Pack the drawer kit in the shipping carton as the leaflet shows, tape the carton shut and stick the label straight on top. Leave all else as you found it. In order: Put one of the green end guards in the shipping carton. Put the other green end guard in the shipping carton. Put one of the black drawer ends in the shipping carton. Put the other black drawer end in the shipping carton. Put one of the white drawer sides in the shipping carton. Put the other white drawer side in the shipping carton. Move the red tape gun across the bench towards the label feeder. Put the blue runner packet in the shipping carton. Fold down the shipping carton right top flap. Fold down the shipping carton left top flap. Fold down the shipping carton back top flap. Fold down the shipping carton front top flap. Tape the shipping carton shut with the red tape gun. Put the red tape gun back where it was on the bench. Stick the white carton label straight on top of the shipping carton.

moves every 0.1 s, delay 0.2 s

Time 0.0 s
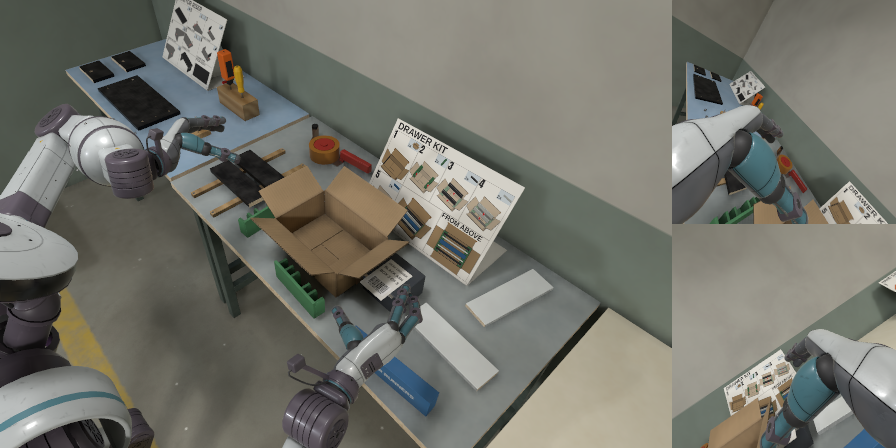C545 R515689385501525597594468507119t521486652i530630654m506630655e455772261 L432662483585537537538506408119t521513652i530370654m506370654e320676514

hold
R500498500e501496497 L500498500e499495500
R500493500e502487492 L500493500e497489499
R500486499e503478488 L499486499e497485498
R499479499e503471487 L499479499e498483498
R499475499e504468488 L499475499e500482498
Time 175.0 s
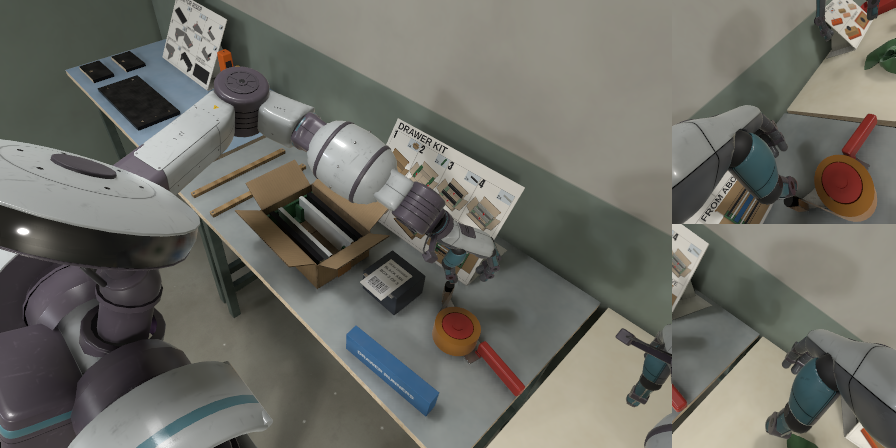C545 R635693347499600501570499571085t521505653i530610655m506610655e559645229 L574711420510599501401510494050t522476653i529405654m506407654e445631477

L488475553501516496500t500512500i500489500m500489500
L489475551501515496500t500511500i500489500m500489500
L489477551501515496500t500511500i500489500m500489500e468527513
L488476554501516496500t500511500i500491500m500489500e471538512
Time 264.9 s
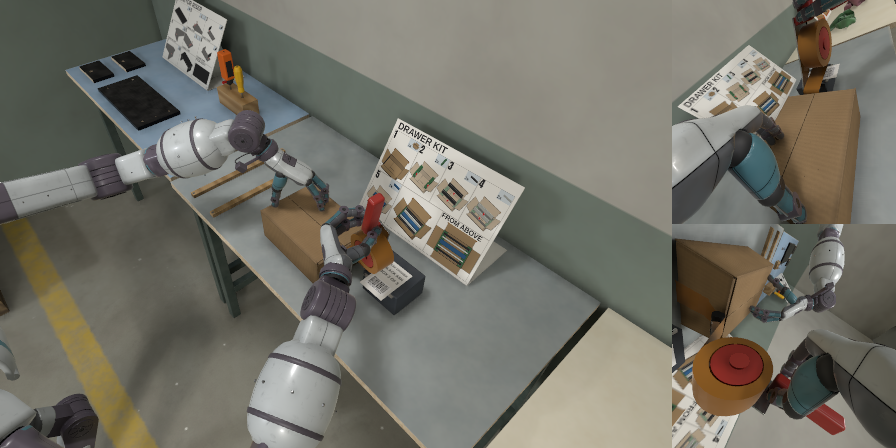C545 R517685436575501566435492575014t534539653i529575655m506572653e448713282 L472722491502600499401502511112t521508653i530376654m506376655e338706504

hold
Rt492534486
Rt491534486 Lm499498500
hold
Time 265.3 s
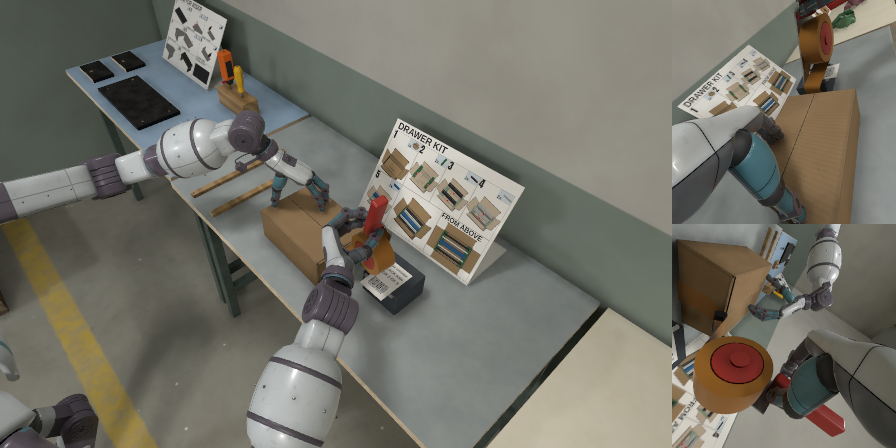C545 R518684433575500566435492575013t534540652i529575655m506571653e448713280 L472722491502600499401502511112t521508653i530376654m506376654e338706504

Rt490534486 Lt500497501
hold
Rt488534486
R502492500 Lt500497501
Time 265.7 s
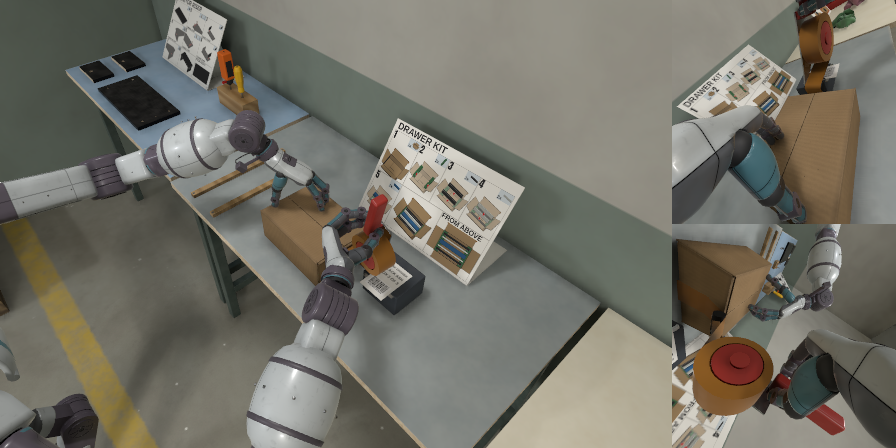C545 R518684433575500566435492575013t533539653i529575655m506572653e448713280 L472722491502600499401502511112t521508653i530376654m506376654e338706504

R504478497
R516475493500502503500t488534486
R534487490499504508500
R550503487499506512500t488534485e508488506
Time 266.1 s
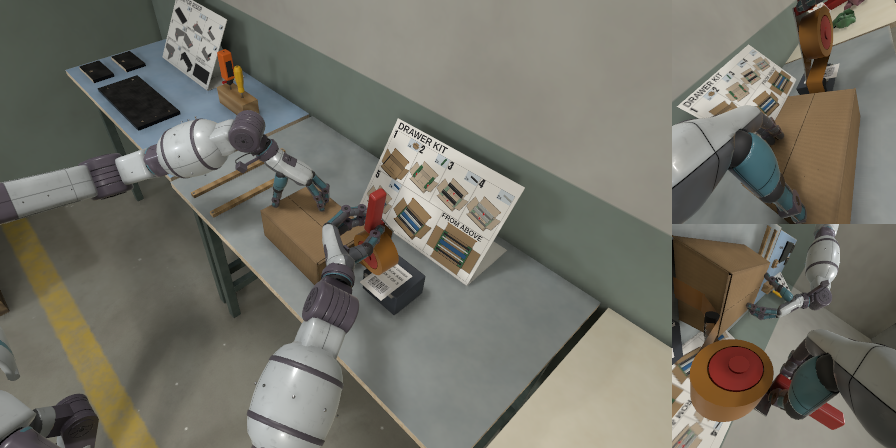C545 R518680433576500566435491575015t531539653i529575655m506573654e449712280 L472722491502600499401502511112t521508654i530376654m506376654e338706504

R558509486499508514500
R559510486499508515500t489534485i500478491 Lm500498501
R557510486499508515500 Lt501498500
R557511486499508515500
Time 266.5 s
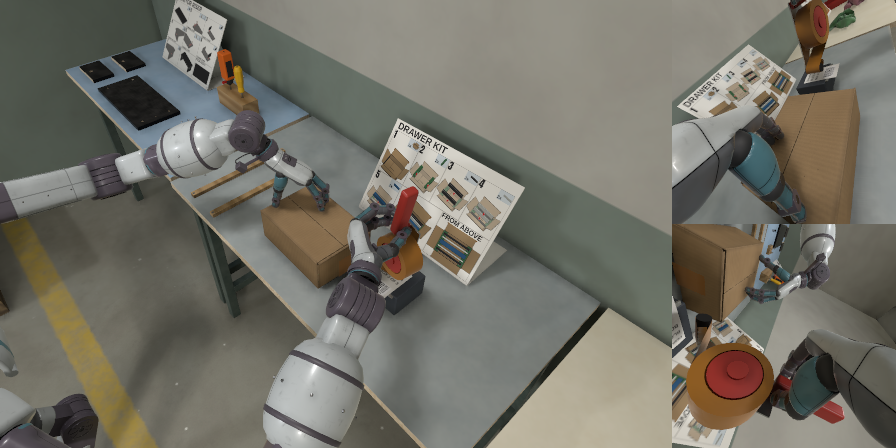C545 R535679427579512560442483580016t526539653i529574655m506575654e452707282 L472722491502600499401502511111t521507654i530376654m506376654e338706504

R558511486499509515500t493535486i499480492m501485494 Lt500499500
R559511487499509515500e513485522
R558510487499509515500
R559510486498509515500 Lm499498500
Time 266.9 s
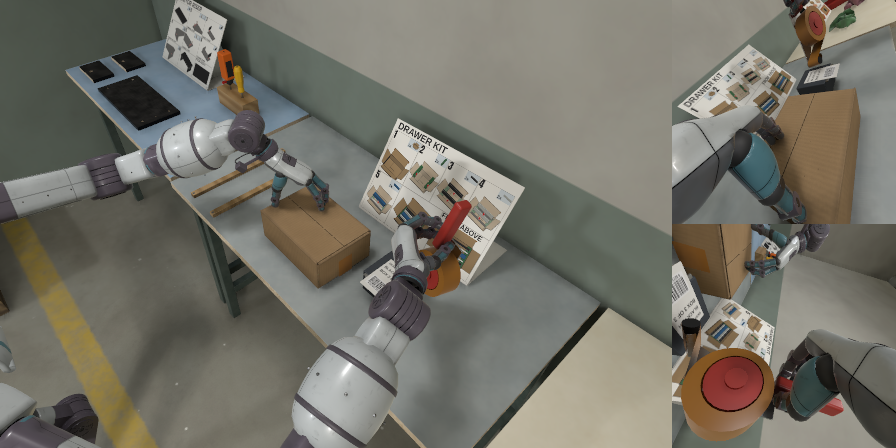C545 R558683420581529551456473585016t521538653i531573654m506576654e456704290 L472722491502600499401502511112t522508653i530376654m506376655e338706504

R559510486498509515500
R557514487498508514500t499536486i498483493m500484493
R553522488499508514500
R541534491499508513500 Lm499497500
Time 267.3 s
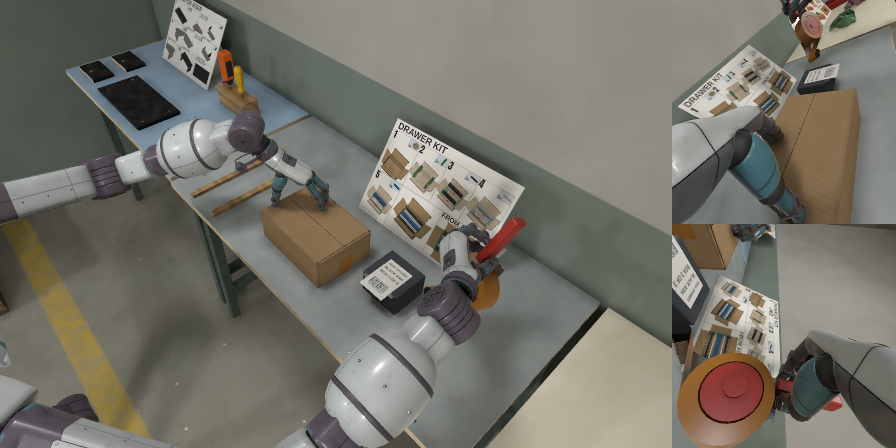C545 R581688414578546542472466590016t517537653i531571654m507576655e462698303 L472722491502600499401502511112t521508653i530376654m506376655e338706504

R526547495498507510500t501536486e503497524
R512553497498506508500e499506511
R505550495499507509500e497510503
R503539492501510512500t503536486e498507497
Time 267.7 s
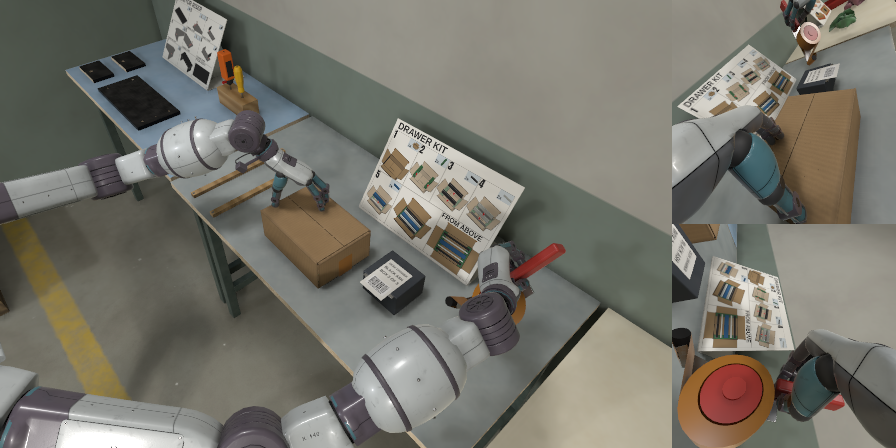C545 R597701409572559535486463592016t516537653i529571654m506576654e465693318 L472722491502600499401502511112t521508653i530376654m506376654e338706504

R503528490501512515500e500500495
R503521489501512517500e502495496
R503519488502512517500e502493495
R501520488502512516500
